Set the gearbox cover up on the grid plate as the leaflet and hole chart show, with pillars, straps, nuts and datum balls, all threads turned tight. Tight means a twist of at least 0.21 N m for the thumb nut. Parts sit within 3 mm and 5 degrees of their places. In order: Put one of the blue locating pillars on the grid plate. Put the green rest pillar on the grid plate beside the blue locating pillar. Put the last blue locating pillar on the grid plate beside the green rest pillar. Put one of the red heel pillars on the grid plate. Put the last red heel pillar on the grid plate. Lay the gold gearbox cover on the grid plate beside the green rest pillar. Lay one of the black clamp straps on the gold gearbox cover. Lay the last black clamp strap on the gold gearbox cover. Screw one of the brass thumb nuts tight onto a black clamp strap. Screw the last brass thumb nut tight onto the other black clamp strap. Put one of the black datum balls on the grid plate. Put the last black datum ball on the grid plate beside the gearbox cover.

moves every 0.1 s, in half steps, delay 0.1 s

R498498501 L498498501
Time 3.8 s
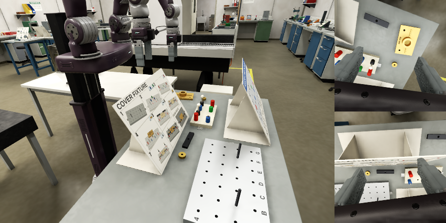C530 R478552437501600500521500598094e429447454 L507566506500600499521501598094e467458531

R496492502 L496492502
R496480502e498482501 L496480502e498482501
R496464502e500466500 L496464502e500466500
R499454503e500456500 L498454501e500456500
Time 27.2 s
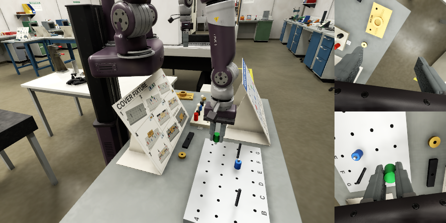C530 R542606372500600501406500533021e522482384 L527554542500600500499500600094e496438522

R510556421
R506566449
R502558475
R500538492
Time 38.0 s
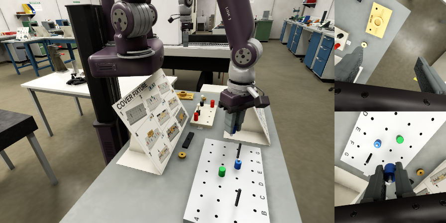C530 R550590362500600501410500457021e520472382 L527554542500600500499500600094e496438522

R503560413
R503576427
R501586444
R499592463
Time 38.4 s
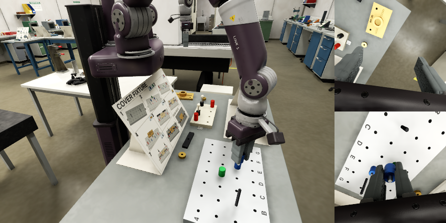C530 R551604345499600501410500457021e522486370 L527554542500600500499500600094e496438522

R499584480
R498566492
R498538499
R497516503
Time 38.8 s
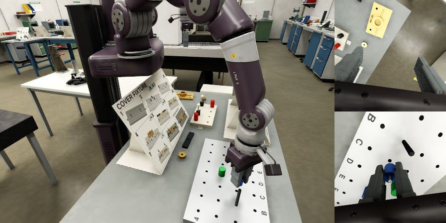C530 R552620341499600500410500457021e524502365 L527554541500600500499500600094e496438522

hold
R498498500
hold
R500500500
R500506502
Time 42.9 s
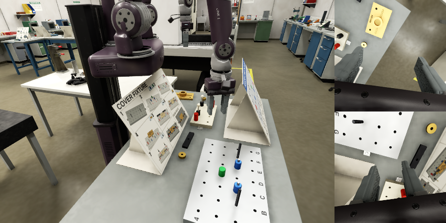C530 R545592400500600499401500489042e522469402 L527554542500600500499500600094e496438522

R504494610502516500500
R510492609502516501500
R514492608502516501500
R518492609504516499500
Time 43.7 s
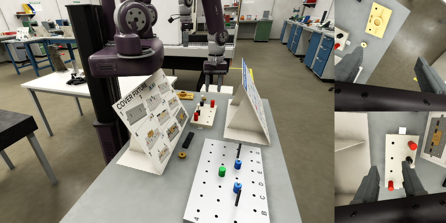C530 R552589446500600499401500513042e522469432 L527554542500600500499500600094e496438522

R530498606504516499500
R529508604504516499500
R527528594502516500500
R520560575502516500500
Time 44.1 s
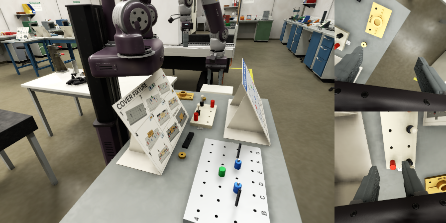C530 R558590469500600499403500525042e524475444 L527554542500600500499500600094e496438522

R515586554502514500500
R509598535503510497500
R505604519503506497500
R500604508
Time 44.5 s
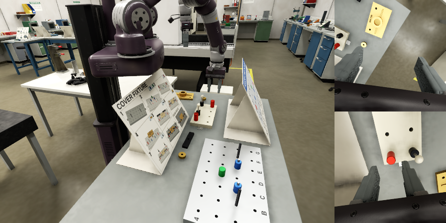C530 R561609479499600499406500533042e528492453 L527554542500600500499500600094e496438522

R499594502
R498572500
R498548499
R500522498
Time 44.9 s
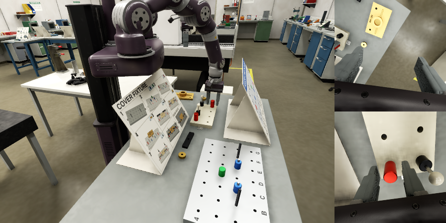C530 R561627480499600499406500534042e531510456 L527554542500600500499500600094e496438522

hold
hold
R498498499500500500460
R498498499500500500460
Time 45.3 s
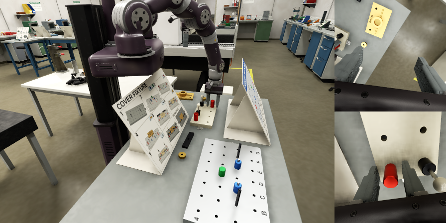C530 R561628480500600500406500534042e531513456 L527554542500600500499500600094e496438522

R498498500500500500460
R500500498500500500490
R500498498500500500490
R498476499502500500490
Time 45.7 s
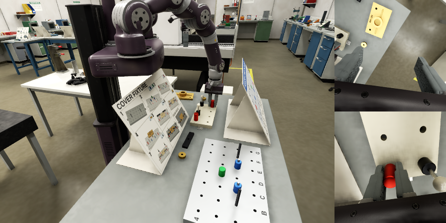C530 R561628480500600500406500534021e531513456 L527554542500600500499500600094e496438522

R497448497
R493422489500500500500
R486408477
R477414454
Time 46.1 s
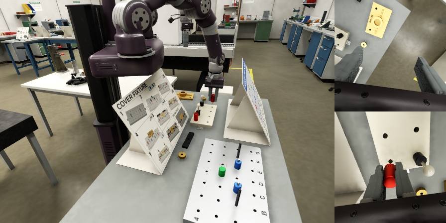C530 R560617479501600501406500534021e530503455 L527554542500600500499500600094e496438522

R465434430
R454462412
R450486403
R447500400
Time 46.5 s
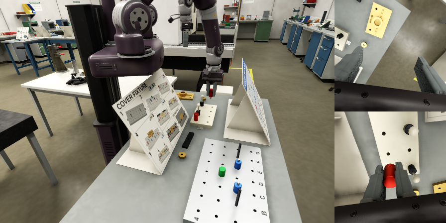C530 R553605464501600501406500534021e527486447 L527554542500600500499500600094e496438522

R447504400e494484448
R447506400e493488444
R444506398
R448506397
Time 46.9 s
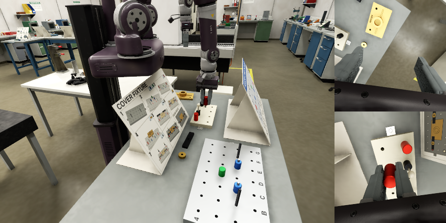C530 R543606443500600501406500534021e526482436 L527554542500600500499500600094e496438522

R452506396e484500428 Le500498500
R462508396e469508417 Le500498500
R473508396e460512413 Le500498500
R493510395e465516414 Le500498500
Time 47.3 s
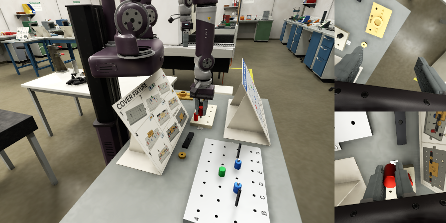C530 R535608421501600500406500534021e524482421 L527554542500600500499500600094e496438522

R516510397e483520420 Le500498500
R546510409e505524435 Le500498500
R572512423e525526451 Le500498500
R590512439
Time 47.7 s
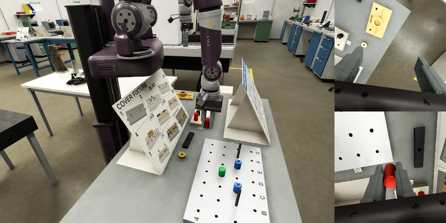C530 R541611401500600501406500534021e521486405 L527554542500600500499500600094e496438522

R597514452
R595520460
R590526464
R566532474
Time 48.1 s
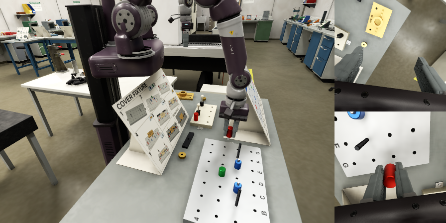C530 R561615391499600500406499534021e530494398 L527554542500600500499500600094e496438522

R536536485
R513526493
R503510497
hold
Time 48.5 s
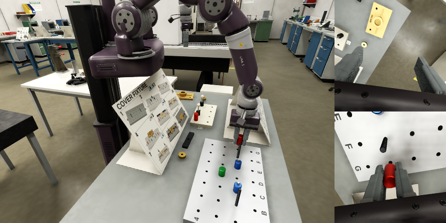C530 R568621388500600500406500534021e534503396 L527554542500600500499500600094e496438522

hold
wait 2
R498500500
R497504503
R497508503
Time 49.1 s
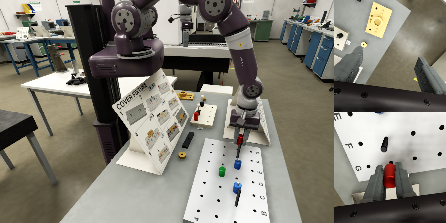C530 R568622388500600500406500534021e534503396 L527554542500600500499500600094e496438522

R498510500
R500508500
R498508500
R498508500
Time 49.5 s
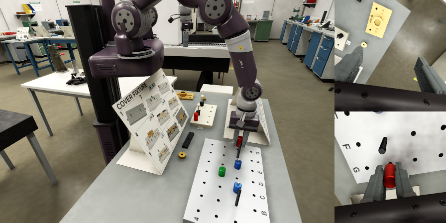C530 R568624389500600500406500534021e535505396 L527554542500600500499500600094e496438522

R498508500
R498508500
R498510500
R498510500
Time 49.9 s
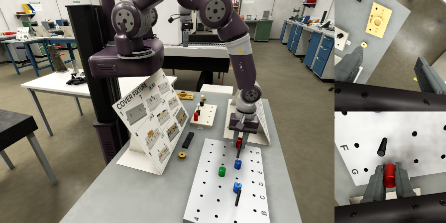C530 R568626389500600500406500534021e535507396 L527554542500600500499500600094e496438522

R498508500
R498508500
hold
hold
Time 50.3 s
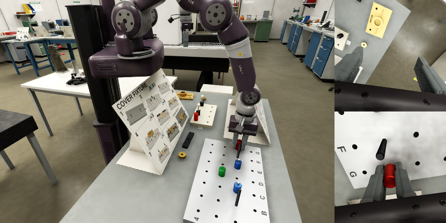C530 R568628389500600500406500534021e535510396 L527554542500600500499500600094e496438522

hold
R498500500502498500521
hold
R498500499500500500500
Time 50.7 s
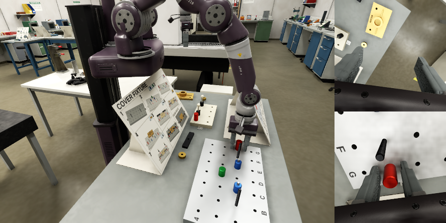C530 R568629389500600500406500533042e535510396 L527554542500600500499500600094e496438522

hold
R498486500
R498460500
R498434500
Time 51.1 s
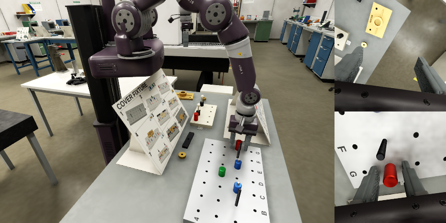C530 R568627389500600500406500533042e535509396 L527554542500600500499500600094e496438522

R498412500
R497398503
R493392506
R494394508500506502500
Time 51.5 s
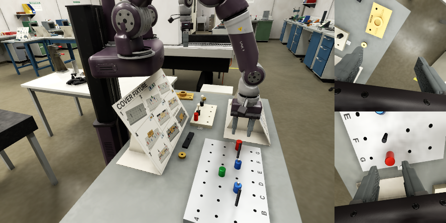C530 R568608389501600500406501533042e532494397 L527554542500600500499500600094e496438522

R492400510500516502500
R489406515500526502500
R484412520500534502500
R480420529500536502500
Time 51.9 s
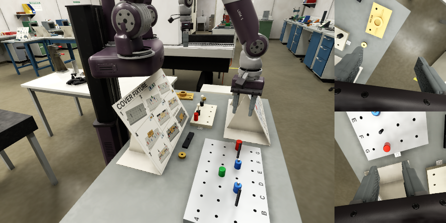C530 R566587392501600500411501546042e525476400 L527554542500600500499500600094e496438522

R472432544500536502500
R463454558500538502500
R455484569500538502500
R452508573502538501500
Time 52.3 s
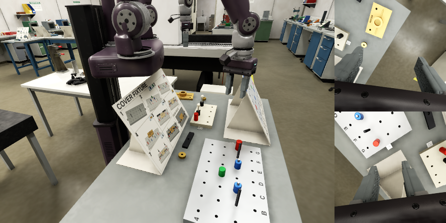C530 R560575402501600499427501568042e516465406 L527554542500600500499500600094e496438522

R452518575502536501500
R452522575500536502500
R452522573500536500500e482508537 Le500498500
R451524578502530500500
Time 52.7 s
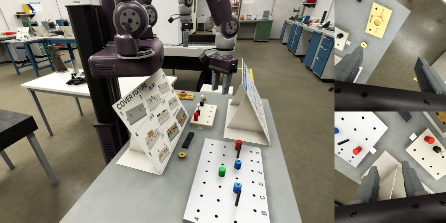C530 R550579418500600499448501585042e512463414 L527554542500600500499500600094e496438522

R446526583
R446534583
R451550576
R460568563
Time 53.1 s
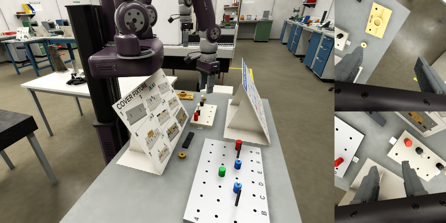C530 R540586435500600499457501590042e509466423 L527554542500600500499500600094e496438522

R469586549
R477596534
R485602522
R489602513
